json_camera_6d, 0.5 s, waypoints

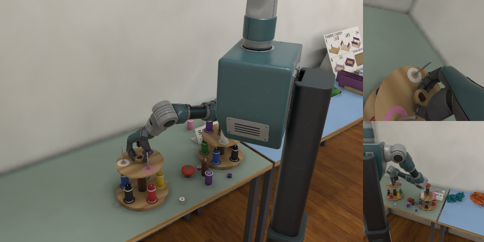R -152 133 1216, 1 87 49, -89 -22 40, 28, tips 15 25 124, 24 68 125, 6 68 125, -10 42 56, -22 42 51. Base. Camera 885, -1 -87 -50
{"arm": {"position": [-0.152, 0.133, 1.216], "rotation": [-0.451, 0.442, -0.775, -0.893, -0.215, 0.396], "gripper": 0.028, "thumb": [0.015, 0.025, 0.124], "index": [0.024, 0.068, 0.125], "middle": [0.006, 0.068, 0.125], "ring": [-0.010, 0.042, 0.056], "little": [-0.022, 0.042, 0.051]}, "base": [0.000, 0.000, 0.000]}

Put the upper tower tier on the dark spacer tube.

{"arm": {"position": [-0.151, 0.153, 1.228], "rotation": [-0.451, 0.441, -0.776, -0.892, -0.216, 0.396], "gripper": 0.013, "thumb": [0.018, 0.053, 0.115], "index": [0.022, 0.053, 0.121], "middle": [0.006, 0.053, 0.119], "ring": [-0.010, 0.042, 0.057], "little": [-0.021, 0.041, 0.051]}, "base": [0.000, 0.000, 0.000]}
